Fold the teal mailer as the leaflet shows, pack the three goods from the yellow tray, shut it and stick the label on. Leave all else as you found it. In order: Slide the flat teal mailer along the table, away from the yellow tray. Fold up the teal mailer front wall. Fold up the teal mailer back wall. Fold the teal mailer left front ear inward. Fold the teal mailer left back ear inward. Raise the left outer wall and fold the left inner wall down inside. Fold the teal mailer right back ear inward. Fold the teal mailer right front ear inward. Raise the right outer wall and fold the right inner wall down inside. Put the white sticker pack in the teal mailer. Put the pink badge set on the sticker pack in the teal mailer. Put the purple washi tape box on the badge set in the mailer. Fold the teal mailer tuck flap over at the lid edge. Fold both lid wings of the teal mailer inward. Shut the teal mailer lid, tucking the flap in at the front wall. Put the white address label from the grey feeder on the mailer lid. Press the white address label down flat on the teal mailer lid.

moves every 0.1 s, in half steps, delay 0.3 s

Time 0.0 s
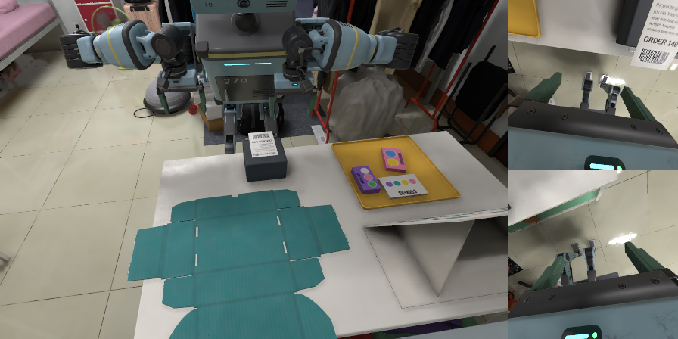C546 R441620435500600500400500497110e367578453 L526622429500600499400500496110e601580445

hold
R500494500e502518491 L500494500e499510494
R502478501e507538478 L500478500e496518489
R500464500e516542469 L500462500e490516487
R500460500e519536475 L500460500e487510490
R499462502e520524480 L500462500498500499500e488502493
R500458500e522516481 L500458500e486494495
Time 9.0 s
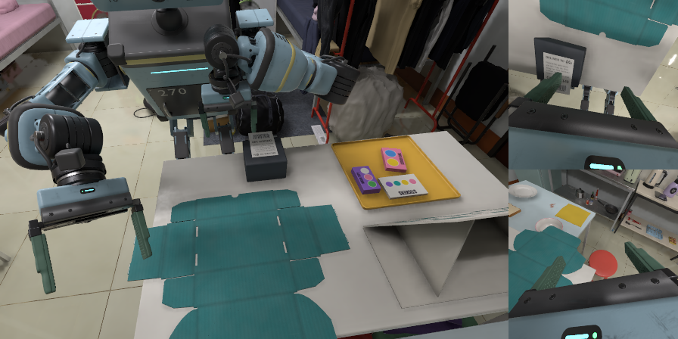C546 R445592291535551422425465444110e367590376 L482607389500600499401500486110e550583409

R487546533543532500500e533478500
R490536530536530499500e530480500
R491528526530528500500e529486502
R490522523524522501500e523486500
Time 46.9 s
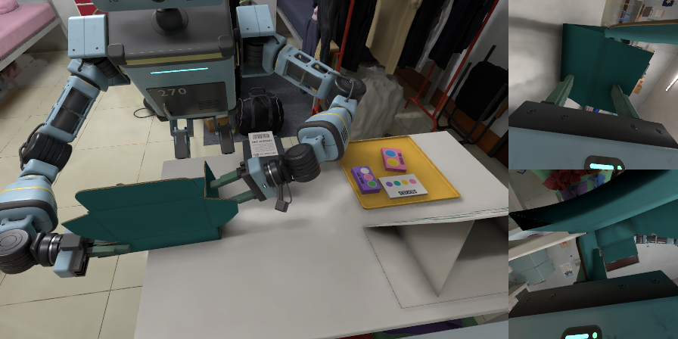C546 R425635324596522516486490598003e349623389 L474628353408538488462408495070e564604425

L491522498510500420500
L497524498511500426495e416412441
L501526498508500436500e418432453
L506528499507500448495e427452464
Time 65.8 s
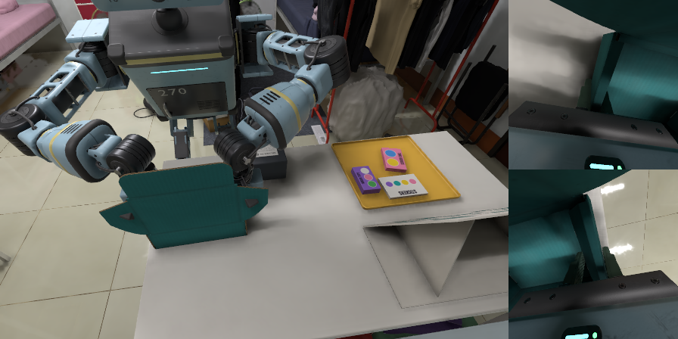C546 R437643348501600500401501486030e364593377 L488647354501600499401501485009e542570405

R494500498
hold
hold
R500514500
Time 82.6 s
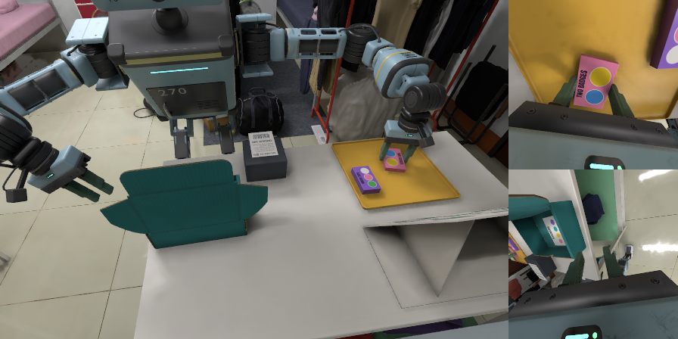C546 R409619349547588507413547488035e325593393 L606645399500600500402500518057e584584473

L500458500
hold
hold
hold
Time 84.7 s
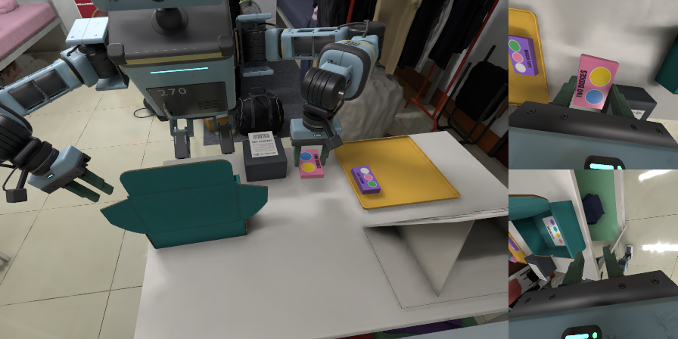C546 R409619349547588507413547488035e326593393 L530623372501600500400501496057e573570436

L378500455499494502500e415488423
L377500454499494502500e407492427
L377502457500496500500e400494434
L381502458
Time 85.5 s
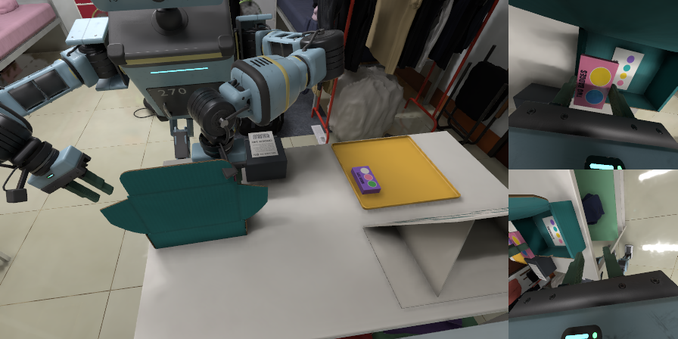C546 R408619349547588507413547488035e326593393 L476622353501600501401501487057e535565402

Re500500500 L494574498e492530494
L500564500
L502546501
L500528500500500500515
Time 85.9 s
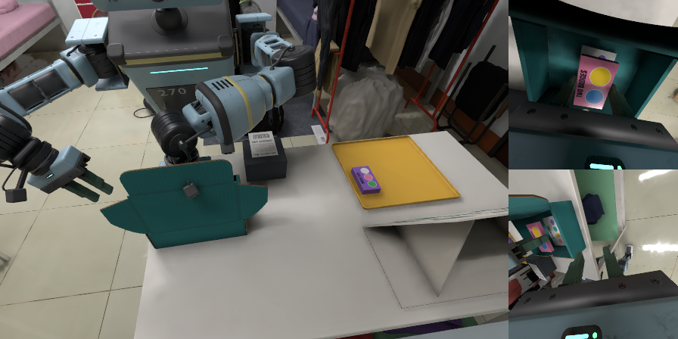C546 R408619349547588507413547488035e325593393 L461633349500600500401500486057e521571396

L501512498
hold
hold
L502492501500500500506
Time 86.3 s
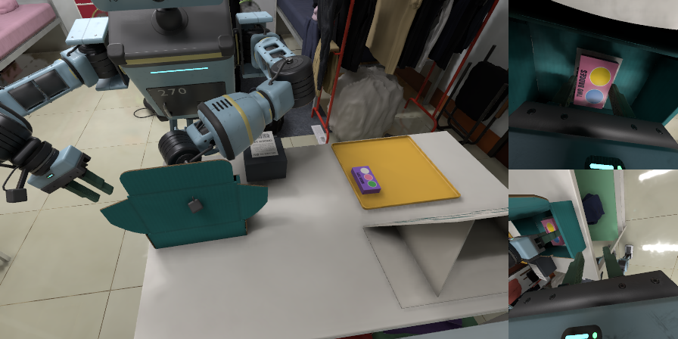C546 R409619349547588507413547487035e326593393 L460643349500600500401500486066e521576395

L502460501
L504424501
L525402504e518444513
L550402508
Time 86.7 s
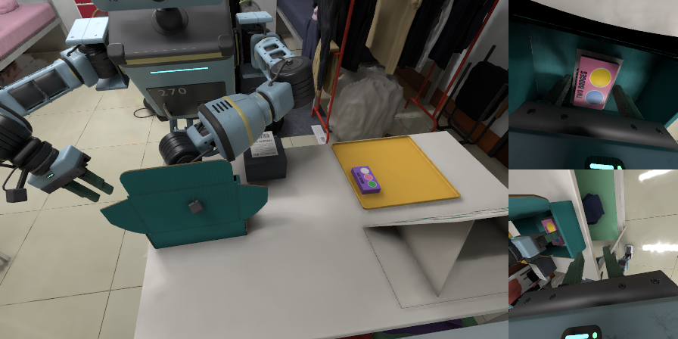C546 R409619349547588507413547488035e325593393 L461643349500600500401500486078e521576395

L581434519
L605468530500500500496
L628486540e608494557
L640492544e610494571
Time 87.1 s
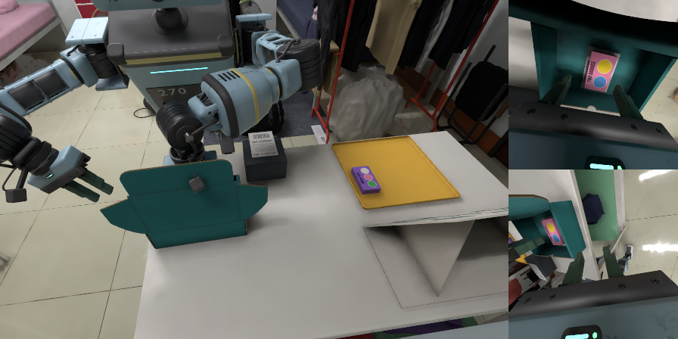C546 R408619349547588507413547488035e325593393 L466624350500600500401500486078e526566398

L641496542
L638500537
L635500530
L635502527e564514574
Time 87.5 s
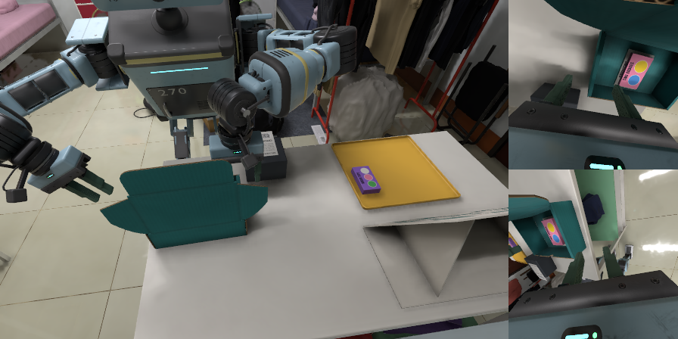C546 R409619349547588507413547487035e325593393 L493620358500600499401500486074e549564411

L632506528e556512575
L634512529e550518576
L637520528e542524570
L635528527e536526568
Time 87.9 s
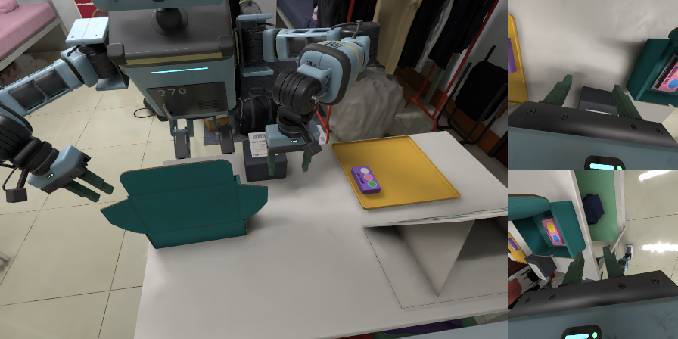C546 R409619349547588507413547488035e325593393 L522619365499600499401499486074e567568428

L628532527
L619534525
L600532521
L576528515
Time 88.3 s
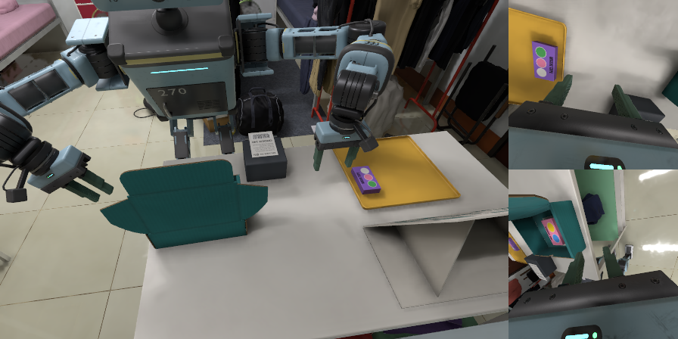C546 R409619349547588507413547488035e325593393 L552624372499600500401499486074e577573444

L546518509
L525510507
hold
L503502500
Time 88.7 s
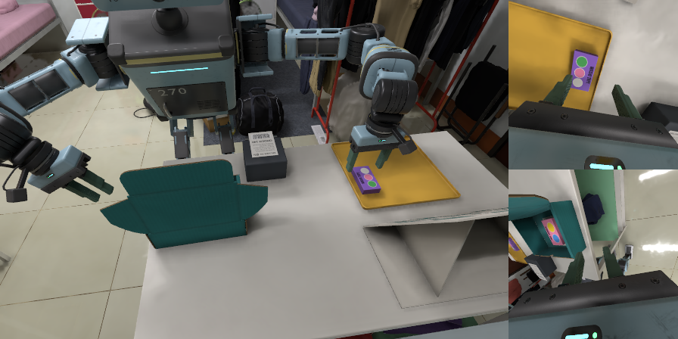C546 R409619349547588507413547488035e325593393 L574631376500600500401500486074e580578453

hold
hold
hold
L500528503500504500500
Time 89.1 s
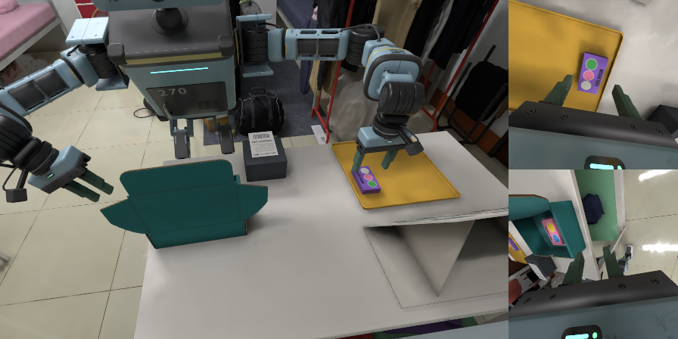C546 R409619349547588507413547488035e325593393 L577632377500600500401500486074e581578454

L500554503500508500500
L500556503e504508501
L500540500
L500518500
hold
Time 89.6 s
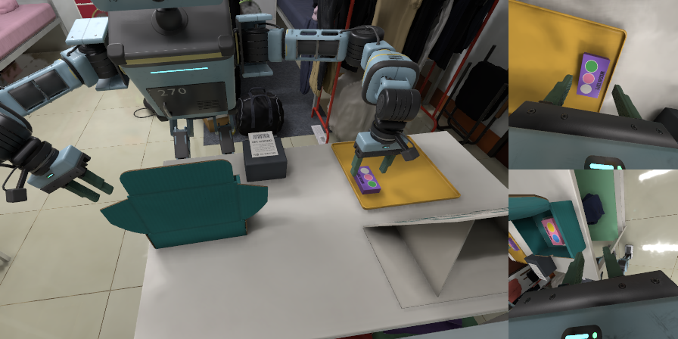C546 R408619349547588507413547487035e325593393 L577638377500600500401500489074e581580454

L500500500
L500500500500500500460
L500500500500500500460
L500500500500500500460
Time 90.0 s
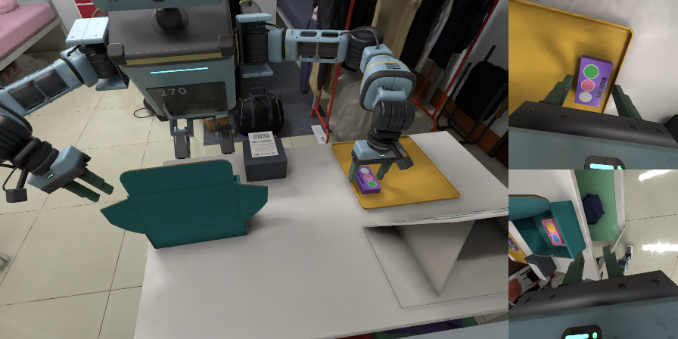C546 R409619349547588507413547487035e326593393 L577643378500600500401500490074e581581454

L500500500500500500460
L500500500500500500490
L500500500500500500490
L500498500500500500490
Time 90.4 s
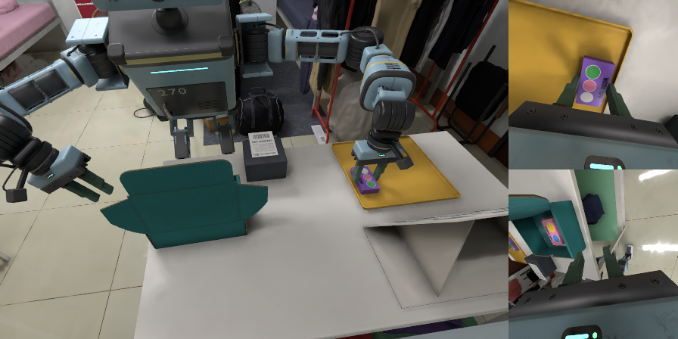C546 R409619349547588507413547488035e326593393 L577643378500600500401500490049e581581454

L500486500
L500470500
L500454500
L500450500
L500468500
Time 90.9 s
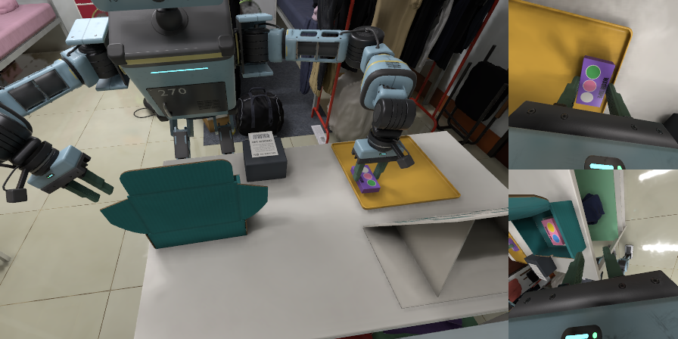C546 R409619349547588507413547488035e325593393 L578641378500600500401500490048e581580454

L500488500
hold
hold
L460486490
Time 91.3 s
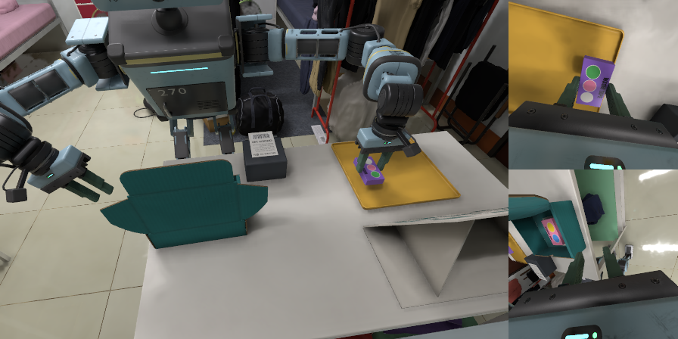C546 R408619349547588507413547488035e325593393 L577633378500600500401500490048e581579455

L420470480e491484473
L394462475500498500500e484474458
L381462472500498500500e479472449
L375466470e472472438
L367468467500498500500e463470429
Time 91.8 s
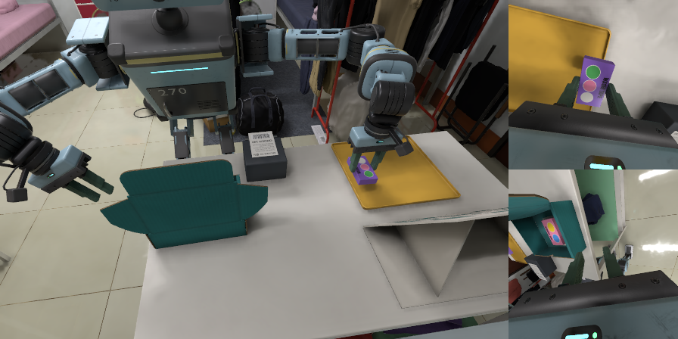C546 R409619349547588507413547487035e326593393 L569630375500600500401500490048e580577452

L364474467
L366482468
L370490469e444482425
L375496470500498503500e437480427
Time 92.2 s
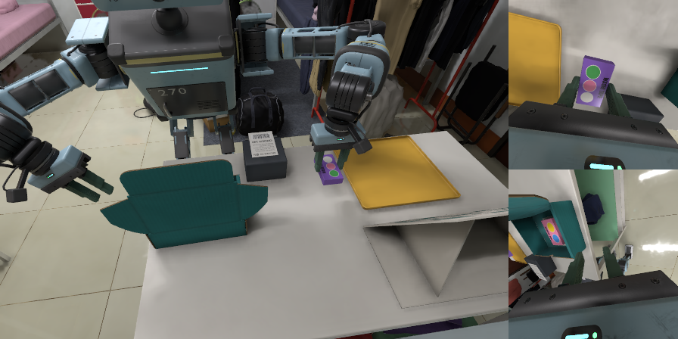C546 R409619349547588507413547488035e326593393 L542622369501600500401501488048e574571439

L377500470e430486427
L376500468e423490429
L373502469e412488431
L371500468
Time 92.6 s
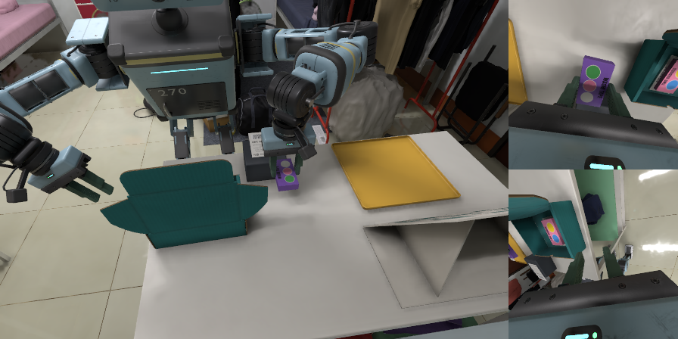C546 R409619349547588507413547488035e326593393 L513620362501600500401501487048e561566422

L376500468
L385506473
L399526478e410508459
L416552481
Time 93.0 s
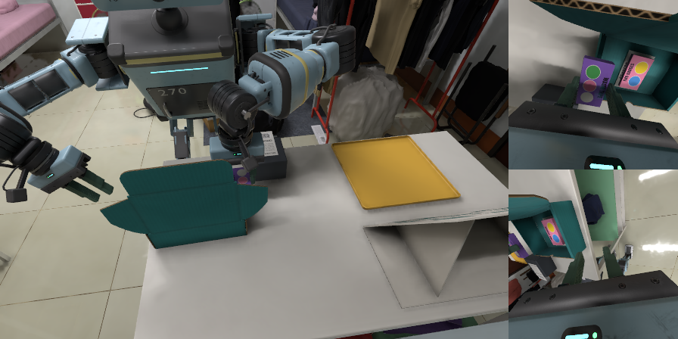C546 R409619349547588507413547487035e326593393 L485620355500600500401500487048e542564407

L451568488
L484570495500498500500
L500554500
L502534501500500500516
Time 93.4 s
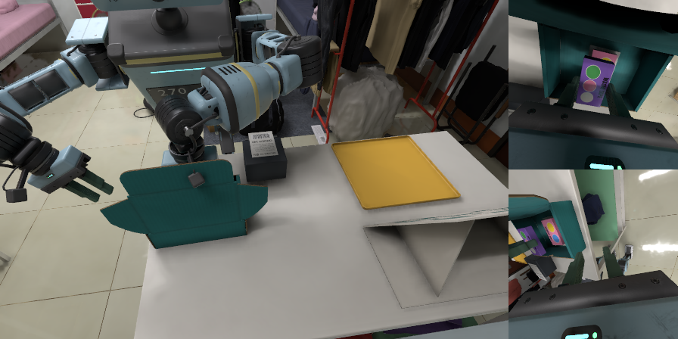C546 R408619349547588507413547488035e326593393 L463625350500600500401500487048e523567397

L500514500
hold
hold
hold
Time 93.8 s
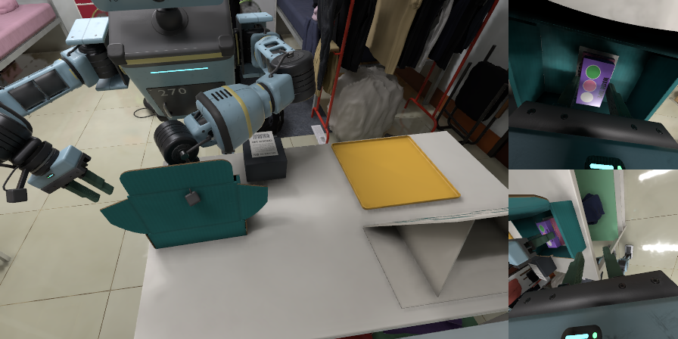C546 R409619349547588507413547487035e326593393 L461637349500600500401500486055e521573396

hold
R500496500 L500496500
R500484500e507506500 L501482498497500500500e507518500
R500466500e513504500 L501466498e509524502
R503454500e516492499 L501454498e502514504
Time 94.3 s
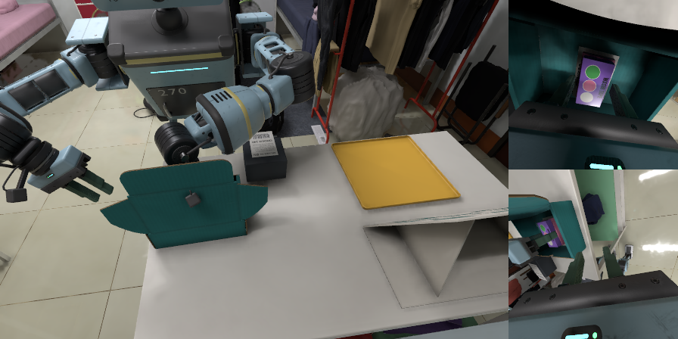C546 R409619349547588507413547488035e325593393 L460638349500600500401500486064e521574396

R500446500e517484498 L500446500e495506504
R500446500498500499500e514478501 L498446499e492496504
R500454500e512474501 L500454500e491490506
R502460501e510472503 L500460500e492486507
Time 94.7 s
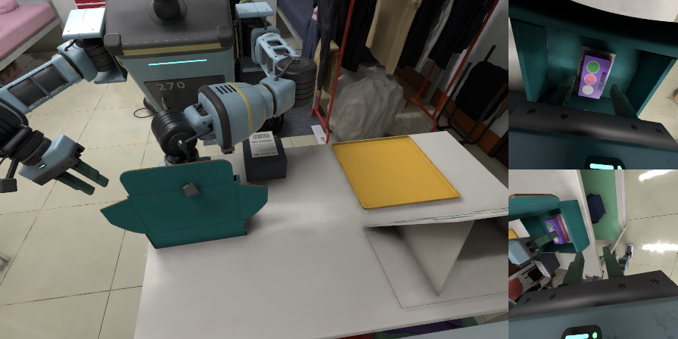C546 R409611349547588506413547487035e328593392 L461629349500600499401500486064e522577396

R500458500e513472502 L500458500e490486507
R500460500e513472502 L500458500e488486509
R500462500e515472504 L500462500e486490509
R500472500502500501500e514476508 L499472502e484494511
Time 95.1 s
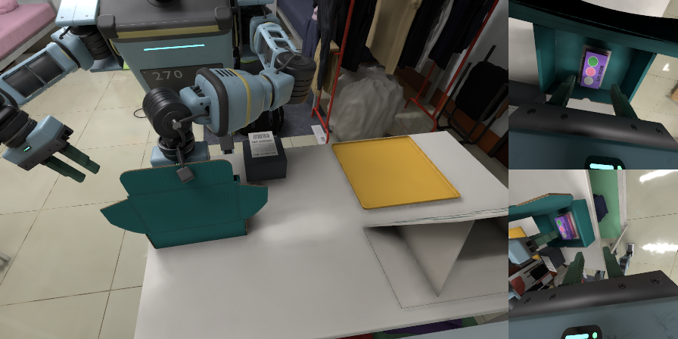C546 R409600349547588506413548487035e331587393 L461619349500600499401500486064e520575397

R500486500e514488508 Le483506512
R500502500e509504504 L500502500
R500506500
L500500500500500500500
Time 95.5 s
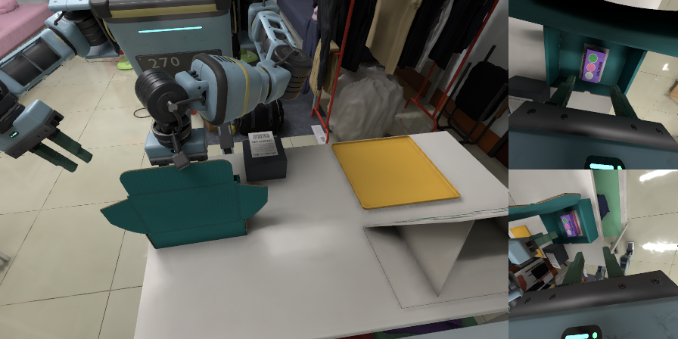C546 R409593349547588506413547487035e334581394 L461611349500600499401500486064e517572399

R500492500500500500500
hold
R504498495508506496500 L509492504500504500493
R511496488526516489500 L529482515500510500500e538480506
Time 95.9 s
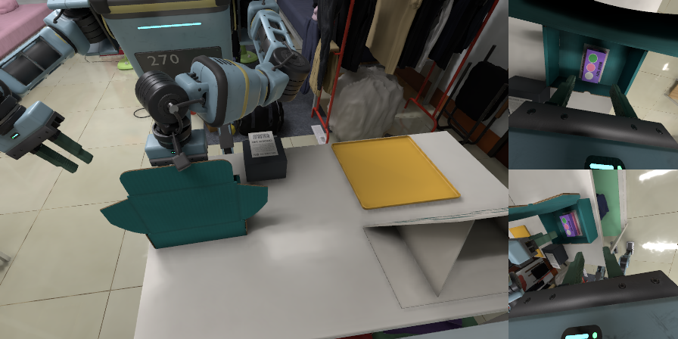C546 R409593349547588507413547487035e335582394 L460612349500600500401500486064e516574400

R516494482541522483503 L546472522500514500487e560460510
R519490479546526482500 L555470527500518500500e565454514
R518490476549528482500 L553468526500522500497e559466518
R518488476551530479500 L555464514499530502500
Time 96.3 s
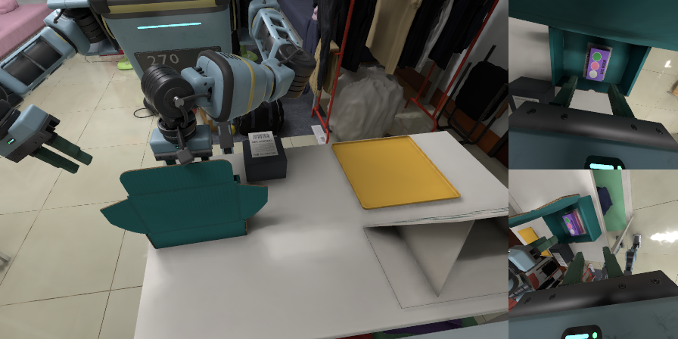C546 R410593347552584514415553501035e337582393 L464609351500600499400500491052e520572401

R519490475553530477500 L556462505496536502496
R521488473553530477500 L556460502495538504500
R521488473554532478503 L557460501493540502500
R518488473551530479500 L552464497490544503500
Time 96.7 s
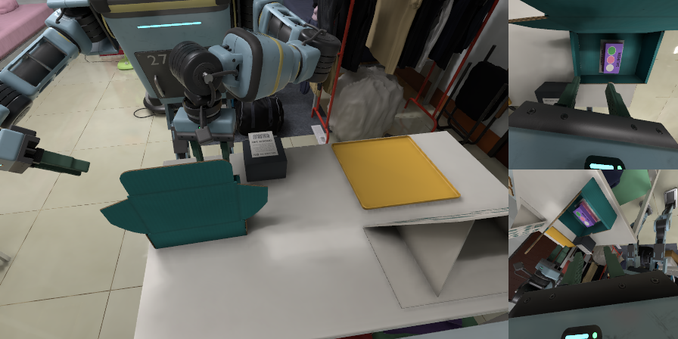C546 R414590342569566531428557539038e344583390 L477602355499600498401500511044e533565404

R516488472551530479504 L548468493488548506496
R517488471550530480500 L546470492487550508500
R518486466553530477500 L548476486486554509500
R520486460559534475500 L550488470482566517500e541506531
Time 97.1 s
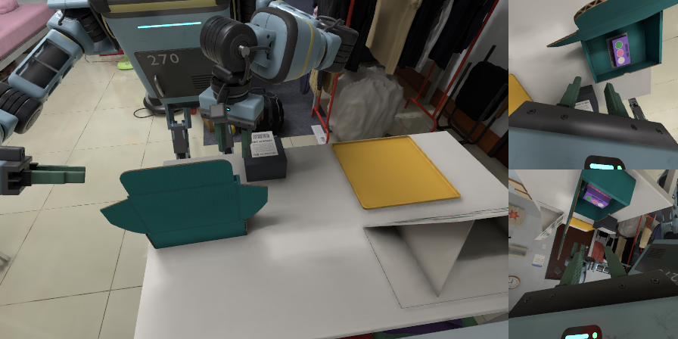C546 R418588336585539535449544574043e350586389 L488594355495600492409499542040e543562410

R517488461555534477500 L547500455481574525500e532516527
R512492471541524483500 L540506445481572531500e513522512
R507492480523514490503 L531510443484566531503
R504498491511506496500 L523516450487554528500
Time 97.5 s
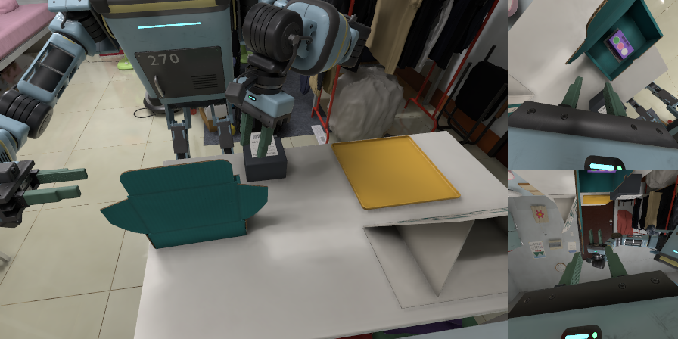C546 R422585328597510524475514596043e353591390 L499590351480597486437498578040e552562416

R504498498 L513520460489540522497
R525500504 L495538476494522511500
R550500508498500499497 L477552490498508503496
R578500514 L469556494
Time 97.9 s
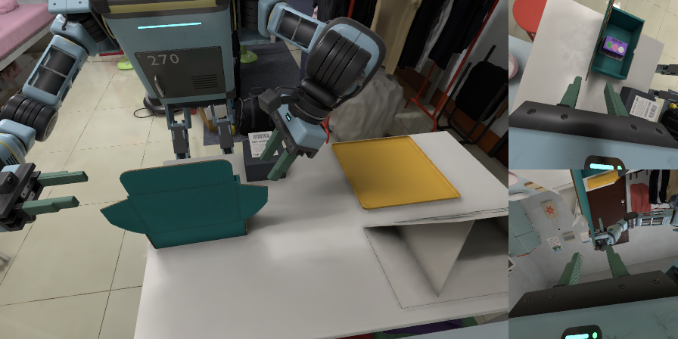C546 R423583324599500516484499599046e354594391 L505593339454588491478498598043e552567416

R594500516500502500497e532510497 L471548495
R585500514 L481528498
R563498510500500500479 L494510501500498500482
R532500504
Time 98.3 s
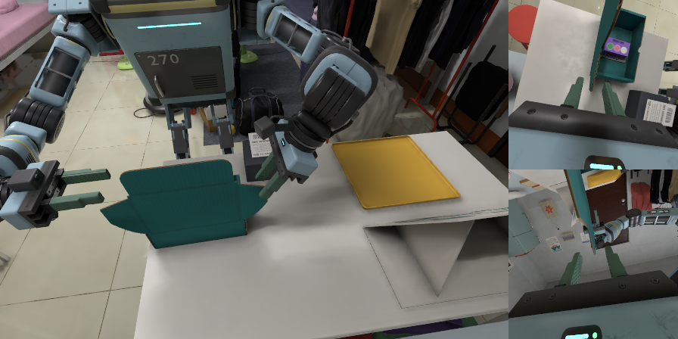C546 R436583327599500516484500599040e358596391 L501603337450586493485500599036e548572414

L500498500
hold
R498500499500500500481 L500498500500500500482
R500500500
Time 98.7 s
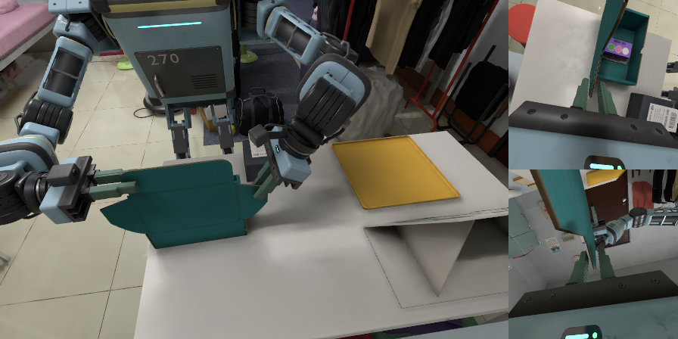C546 R447583328599500516484500599019e364597391 L499606337450586492484500599018e547574414

hold
L500500500
R499500502493500500500
R498506513464500495500
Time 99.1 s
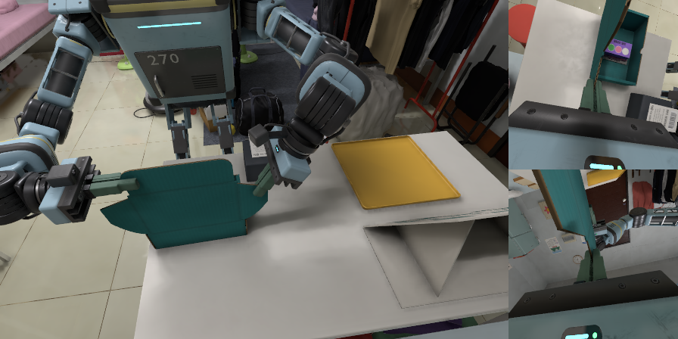C546 R447583328599500516484499599002e364597391 L499605337450586492484500599002e547574414

R496510525432500491500
R495516529415498486500
R495520526412498486500
R497526523412498486500
R497530520412496486500
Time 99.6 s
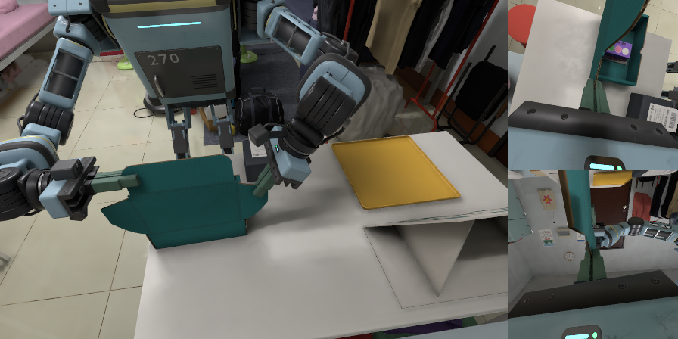C546 R446584331599500515486526596002e363600393 L499605337451587492484500599002e547574414

R497534518414496487500e501524516
R499536514414496487500
R500538510414496487500 L500500497500500500500
R501536506424496490514
